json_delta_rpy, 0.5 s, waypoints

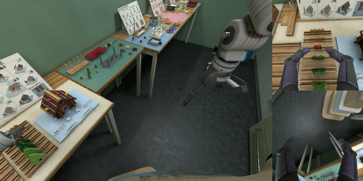R 295 -330 311, 0 0 -100, -11 99 0, 123, tips 0 -70 146, 0 70 147. L 437 494 100, 49 48 -73, 69 -72 0, 44, tips 0 31 146, 0 -30 147. Base. Camera 91 -20 672, 63 -17 -76, -26 -97 0

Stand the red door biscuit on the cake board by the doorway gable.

{"right": {"position": {"x": -0.1, "y": 0.0, "z": 0.0}, "rotation": {"roll": 0.1, "pitch": 0.1, "yaw": 0.0}, "grip": 0.97, "thumb": {"thumb_x": 0.0, "thumb_y": 0.4, "thumb_z": 0.0}}, "left": {"position": {"x": 18.0, "y": 16.5, "z": -56.5}, "thumb": {"thumb_x": 0.0, "thumb_y": -0.2, "thumb_z": 0.0}, "index": {"index_x": 0.0, "index_y": -0.1, "index_z": 0.5}}, "base": {"forward": 0.0, "left": -0.1, "turn_left": 0.0}}
